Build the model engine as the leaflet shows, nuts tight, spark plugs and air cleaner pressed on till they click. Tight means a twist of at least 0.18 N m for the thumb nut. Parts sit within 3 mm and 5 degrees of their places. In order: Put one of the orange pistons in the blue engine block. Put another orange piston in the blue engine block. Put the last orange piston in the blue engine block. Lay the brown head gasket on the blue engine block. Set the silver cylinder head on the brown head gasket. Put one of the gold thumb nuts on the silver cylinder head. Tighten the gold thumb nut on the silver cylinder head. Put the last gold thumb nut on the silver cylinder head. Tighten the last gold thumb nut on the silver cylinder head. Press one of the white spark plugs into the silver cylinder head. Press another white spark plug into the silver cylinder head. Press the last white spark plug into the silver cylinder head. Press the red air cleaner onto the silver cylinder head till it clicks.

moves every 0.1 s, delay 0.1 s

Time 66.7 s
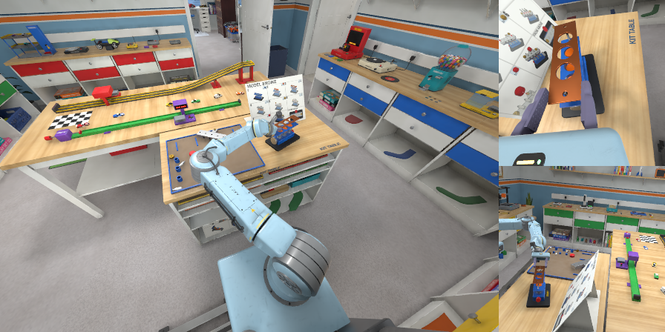C549 R542640443571541557562501422051e461611347

hold
R499498500
R499496500
R500495500
R500495500
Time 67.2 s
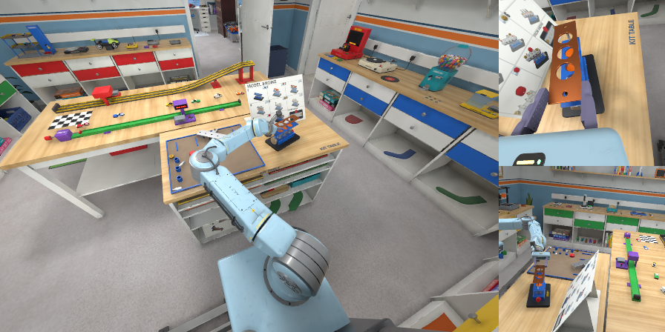C549 R542639443571541557562501422051e461611347

hold
hold
R500500500
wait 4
R500499500500499501500
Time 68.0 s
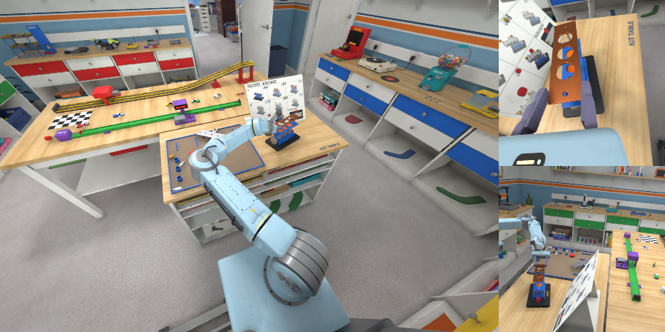C549 R542638443571541557562501422051e461610346

hold
R501499500
hold
hold
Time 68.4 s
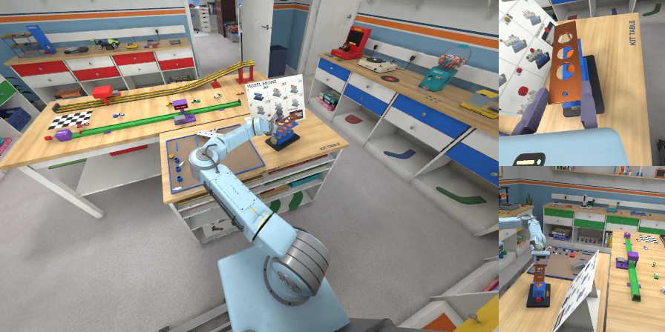C549 R542638443570541558563501422051e462608346

hold
R500501500
R501502501
R501503501
R500503500
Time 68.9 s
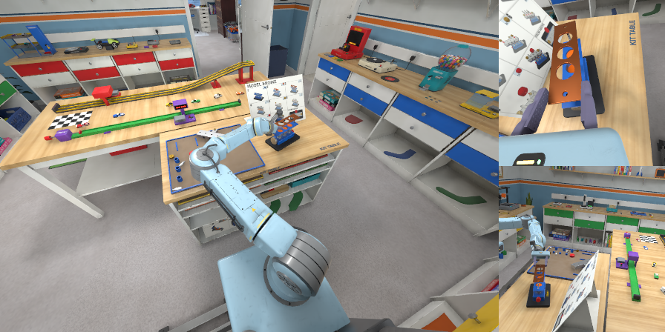C549 R542638443570541558563501422051e462609347

hold
R500501500
hold
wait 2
R500501500500500499500
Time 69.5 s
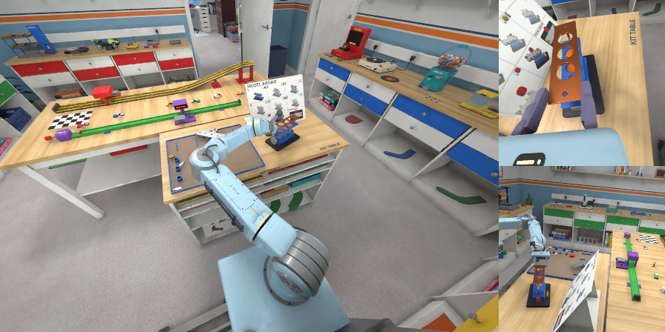C549 R542639443570541558563501422051e462609347

R500502500
R499504500
R500504500
R500505500
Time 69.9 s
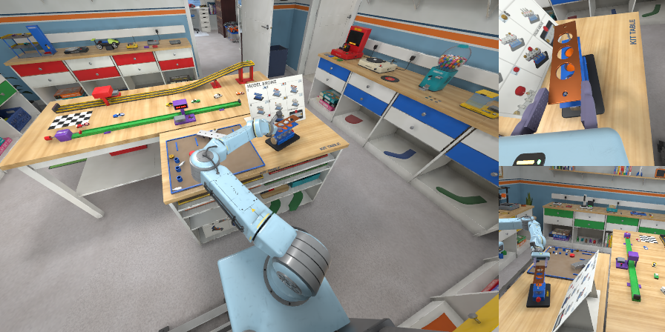C549 R542640443571541558563501422051e462610347

R500506500
R500500500
hold
hold
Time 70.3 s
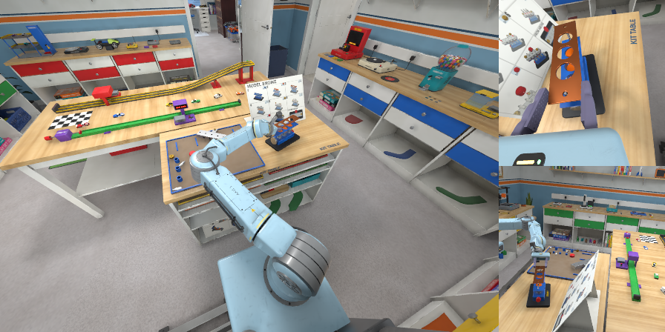C549 R542640443571540558563501422051e461611347

hold
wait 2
R500498500
R500496500500501500500
R500495500
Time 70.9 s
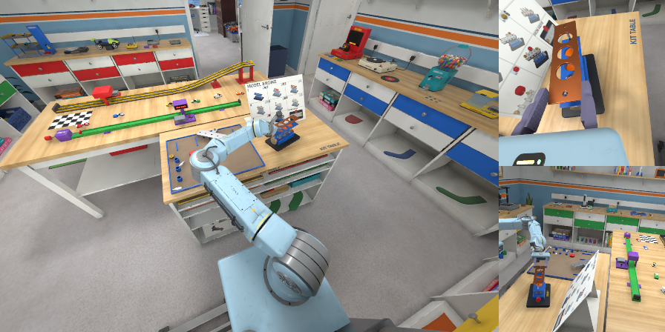C549 R542640443571541558563501422051e461611347

R500496500
R500497500
hold
hold
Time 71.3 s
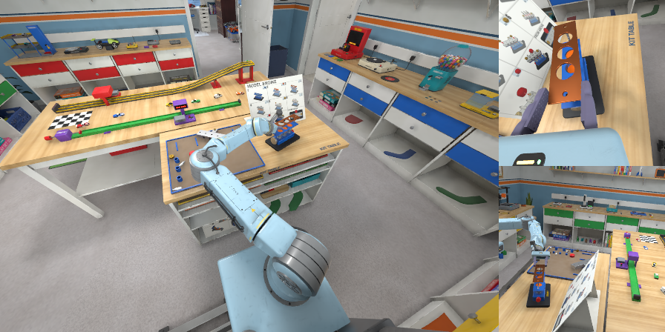C549 R542638443571541557562501422051e461610347

R500501500
R500502500
R500502500
R500502499500499501500
hold
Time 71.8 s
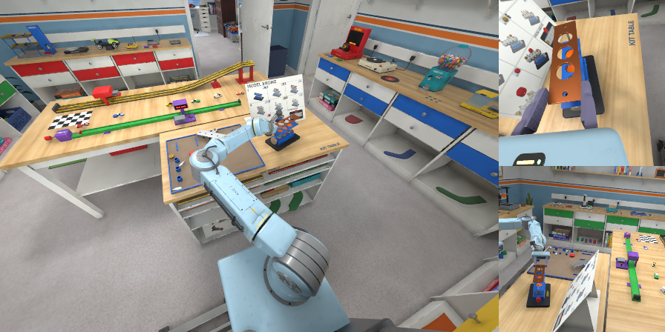C549 R542639443571541557562501422051e461611347

R500500500500500500500
hold
hold
hold
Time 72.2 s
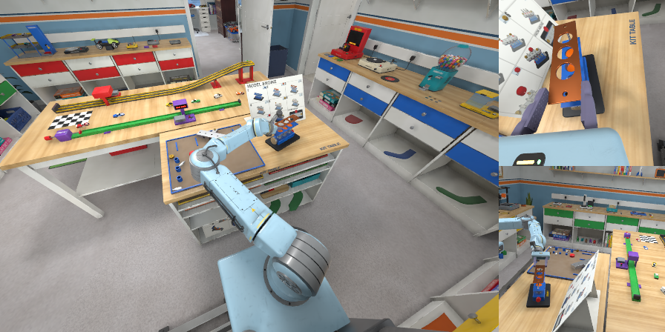C549 R542639443571541558563501422051e462610347

hold
R500501500
R500502500
R499503500
R499504500
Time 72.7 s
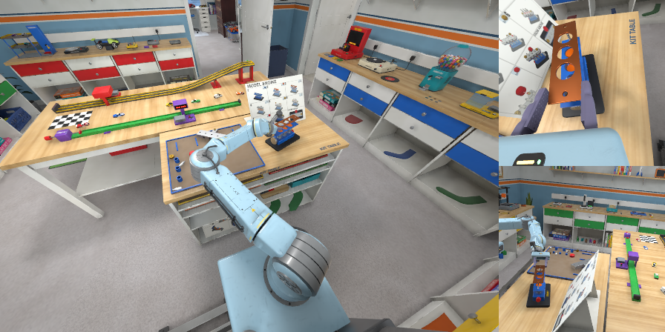C549 R542640443571541558563501422051e462610347

R500504500
R500505500
R500507500
R500500500
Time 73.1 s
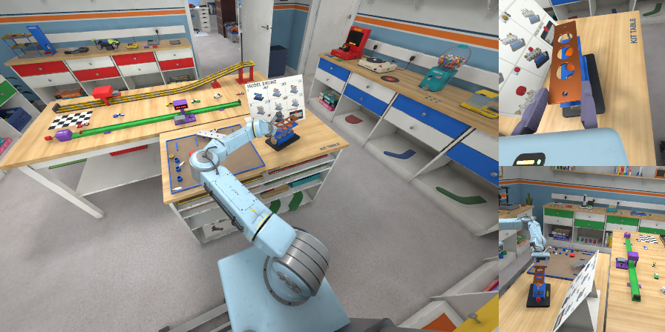C548 R542640443571540558563503422051e461611347

hold
hold
hold
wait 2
R500498500
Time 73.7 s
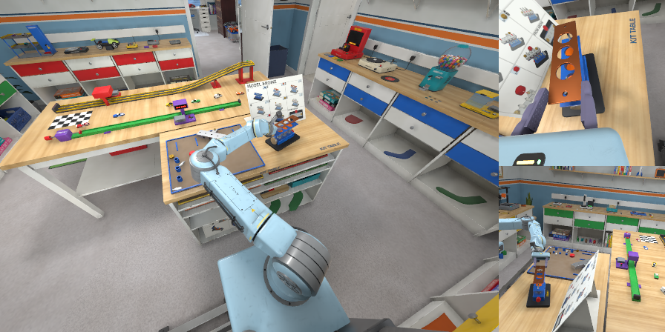C549 R542640443571541558563501422051e461611347

R500496500
R500495500
R500495500
hold
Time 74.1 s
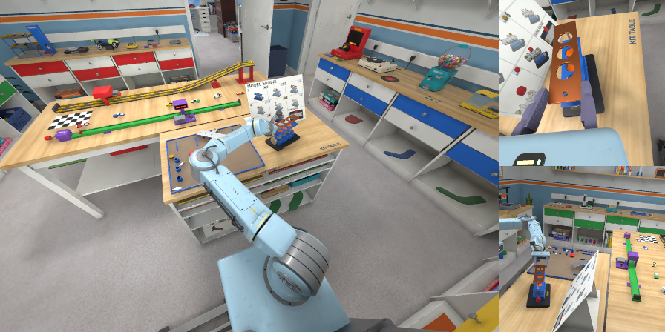C549 R542639443571541558563501422051e461610347

hold
hold
hold
R501501501
hold
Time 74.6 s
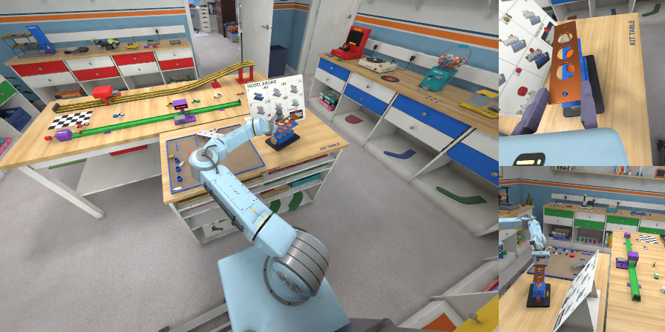C549 R542638443571541558563501422051e461609346

R501502501
R501502501
hold
hold
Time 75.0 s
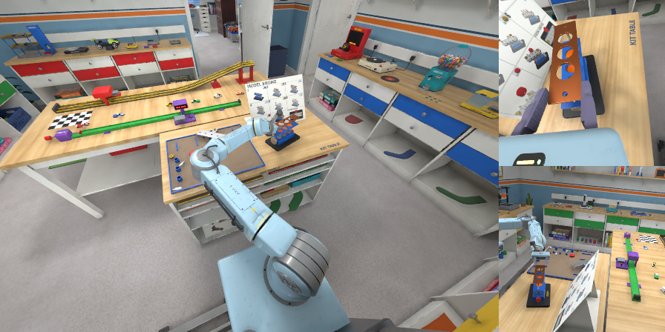C549 R543639444571541558563501422051e462610347

hold
R500501500
R500502499
R500503499500500499500
R500504500
R500505500
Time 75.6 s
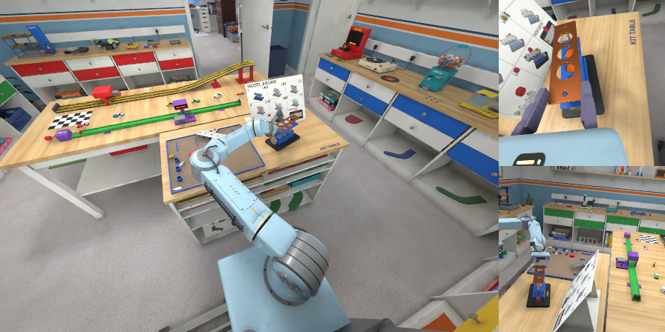C549 R543640443571541558563501422051e462611347

R500505500
R500505500
R500505500
R500505500
